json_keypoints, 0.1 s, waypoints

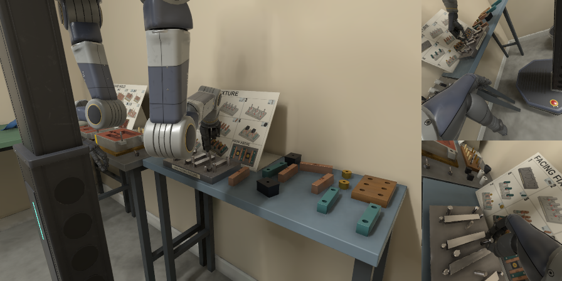R 390 18 891, 1 1 -100, 70 72 2, 2, tips 15 38 125, 24 56 125, 6 56 125, -10 43 56, -22 42 51. L 52 321 837, 0 0 -100, -70 71 0, 96, tips 15 12 123, 21 -106 124, 4 -106 125, -13 -107 122, -28 -104 102. Base. Camera -251 -640 1203, 68 67 -30, 69 -72 -4
{"right": {"points": [387.8, 17.3, 1011.4, 381.8, 10.2, 891.2, 397.3, 26.3, 891.6], "thumb": [14.8, 38.5, 124.8], "index": [24.1, 56.1, 125.4], "middle": [5.8, 55.5, 124.9], "ring": [-9.9, 43.2, 55.6], "little": [-21.6, 41.7, 51.3]}, "left": {"points": [52.1, 321.5, 957.1, 11.8, 362.9, 837.0, 93.0, 280.1, 837.2], "thumb": [15.1, 12.0, 123.1], "index": [21.1, -105.7, 124.2], "middle": [4.0, -106.2, 125.3], "ring": [-12.5, -106.9, 121.5], "little": [-28.1, -104.4, 102.2]}, "base": [0.0, 0.0, 0.000]}

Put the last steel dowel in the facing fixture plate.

{"right": {"points": [389.5, 17.8, 1007.4, 382.6, 11.1, 887.4, 396.5, 25.4, 887.4], "thumb": [15.6, 47.8, 121.6], "index": [22.8, 50.4, 123.8], "middle": [5.7, 51.2, 122.7], "ring": [-10.3, 42.7, 55.8], "little": [-21.0, 41.2, 51.7]}, "left": {"points": [52.2, 321.3, 957.7, 11.9, 362.8, 837.6, 93.1, 279.9, 837.8]}, "base": [-0.5, -0.1, 0.000]}
